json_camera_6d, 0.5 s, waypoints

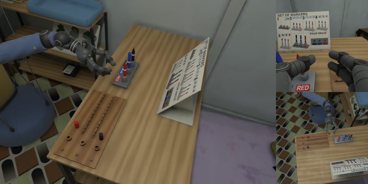R -143 -127 1028, 86 49 11, -36 75 -55, 30, tips 0 -27 176, 15 25 178, -15 26 178. Base. Camera 886, 8 -65 -76
{"arm": {"position": [-0.143, -0.127, 1.028], "rotation": [0.358, -0.437, -0.825, -0.358, 0.751, -0.554], "gripper": 0.030, "thumb": [0.000, -0.027, 0.176], "index": [0.015, 0.025, 0.178], "middle": [-0.015, 0.026, 0.178]}, "base": [0.000, 0.000, 0.000]}

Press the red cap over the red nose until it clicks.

{"arm": {"position": [-0.253, 0.017, 0.960], "rotation": [0.324, -0.467, -0.822, -0.434, 0.699, -0.568], "gripper": 0.030, "thumb": [0.000, -0.027, 0.176], "index": [0.015, 0.025, 0.178], "middle": [-0.015, 0.025, 0.178]}, "base": [0.000, 0.000, 0.000]}
